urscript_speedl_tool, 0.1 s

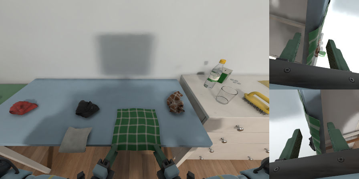R 105 540 185, -35 17 92, 6 99 -16, 50. L -95 539 184, 34 18 92, 6 -98 17, 50. Base. Head 0 40. Camera 1340, 0 64 77, 100 0 0

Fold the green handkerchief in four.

speedl(in_tool([0.010, 0.001, 0.019, 0.00, 0.00, 0.00]), a=5) # right
rq_move(138) # right
speedl(in_tool([0.007, 0.001, 0.020, 0.00, 0.00, 0.00]), a=5) # left
rq_move(138) # left
set_base([0.000, 0.000, 0.00])
set_head([0.00, 0.00])
